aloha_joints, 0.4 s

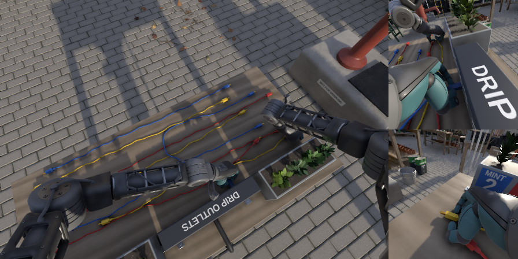R joints 55 48 -95 69 55 -90 -171, 458 -505 -4, 22 -33 -92, -84 -55 -1, 14, tips 17 27 106, 18 67 108, 6 44 74, -10 40 66. L joints 52 13 -102 92 53 -33 30, 290 -167 28, -34 -15 -93, -44 90 2, 1, tips 16 -35 106, 19 -58 108, 6 -45 62, -10 -43 56. Torso joints 454. Base. Camera 217 -12 794, 39 -8 -92, -19 -98 0
[0.902, 0.233, -1.772, 1.601, 0.932, -0.571, 0.520, 0.01, 0.016, -0.035, 0.106, 0.019, -0.058, 0.108, 0.006, -0.045, 0.062, -0.010, -0.043, 0.056, 0.964, 0.835, -1.667, 1.202, 0.954, -1.571, -2.982, 0.14, 0.017, 0.027, 0.106, 0.018, 0.067, 0.108, 0.006, 0.044, 0.074, -0.010, 0.040, 0.066, 0.454, 0.000, 0.000, 0.000]

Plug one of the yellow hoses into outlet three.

[0.903, 0.236, -1.771, 1.601, 0.933, -0.572, 0.519, 0.00, 0.016, -0.034, 0.106, 0.019, -0.059, 0.108, 0.006, -0.045, 0.063, -0.010, -0.043, 0.055, 0.965, 0.836, -1.666, 1.201, 0.954, -1.569, -2.984, 0.08, 0.017, 0.031, 0.106, 0.018, 0.062, 0.108, 0.006, 0.044, 0.075, -0.010, 0.040, 0.066, 0.453, 0.000, 0.000, 0.000]
